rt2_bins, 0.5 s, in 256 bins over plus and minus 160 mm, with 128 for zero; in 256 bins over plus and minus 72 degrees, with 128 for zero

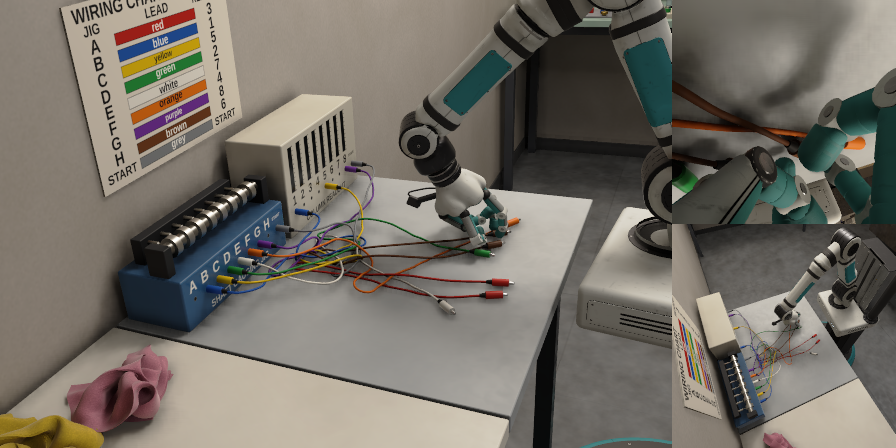R 388 18 10, -38 -32 -87, -66 -56 50, 35, tips 0 28 100, 26 -8 108, 14 20 146, -14 20 147, -26 -9 108. Camera -70 1227 666, 50 -75 -43, -85 -52 -8

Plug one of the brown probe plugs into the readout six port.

0 128 127 127 128 128 128 222 128 128 128 128 128 128 122 119 124 135 119 124 128 128 128
